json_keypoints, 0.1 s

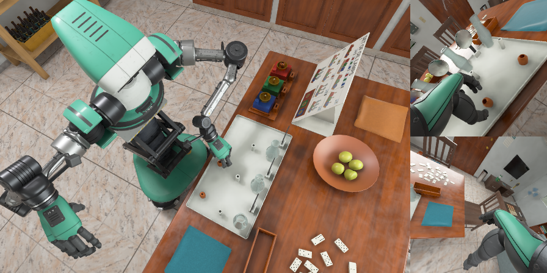R 397 -418 435, -1 0 -100, 94 -34 -1, 96, tips 15 -12 123, 21 106 124, 4 106 125, -13 107 122, -28 104 102. L 459 51 58, 0 0 -100, -99 15 0, 48, tips 15 -15 125, 24 -78 125, 6 -78 125, -10 -40 66, -21 -39 60. Base. Camera 755 -260 1092, -36 31 -88, 78 62 -10
{"right": {"points": [398.1, -417.2, 554.7, 342.7, -398.0, 435.0, 451.7, -437.5, 434.4], "thumb": [15.0, -12.1, 123.1], "index": [21.1, 105.7, 124.2], "middle": [4.0, 106.3, 125.3], "ring": [-12.5, 106.7, 121.6], "little": [-28.1, 104.4, 102.2]}, "left": {"points": [459.2, 50.8, 177.8, 424.9, 56.3, 58.0, 492.5, 46.3, 57.7], "thumb": [14.8, -15.0, 124.6], "index": [23.9, -78.2, 125.5], "middle": [6.1, -78.4, 125.5], "ring": [-9.7, -40.3, 66.1], "little": [-21.4, -39.2, 59.5]}, "base": [0.0, 0.0, 0.000]}

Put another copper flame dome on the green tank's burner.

{"right": {"points": [398.0, -416.9, 554.8, 342.6, -397.8, 435.1, 451.7, -437.2, 434.5], "thumb": [14.9, -12.0, 123.1], "index": [21.1, 105.6, 124.3], "ring": [-12.6, 106.7, 121.6]}, "left": {"points": [459.2, 50.9, 175.2, 426.1, 56.3, 55.4, 491.4, 46.5, 55.1], "thumb": [14.8, -18.0, 124.6], "index": [23.9, -75.8, 125.5], "middle": [6.0, -75.9, 125.4], "ring": [-9.8, -40.2, 65.5], "little": [-21.0, -39.1, 59.7]}}
